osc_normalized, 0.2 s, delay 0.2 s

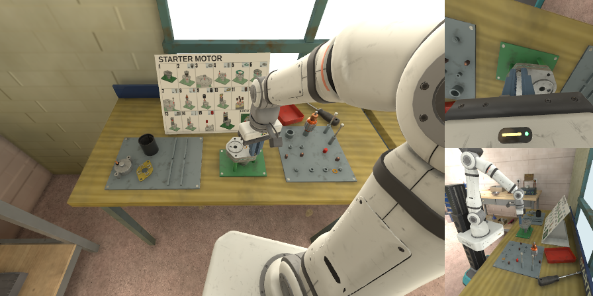R 388 154 106, -1 2 -100, -54 84 2, 9. Camera -3 167 605, 60 14 -79, 23 -97 0

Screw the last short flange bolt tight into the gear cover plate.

[0.000, 0.000, 0.000, 0.000, 0.000, 0.000, 0.57]
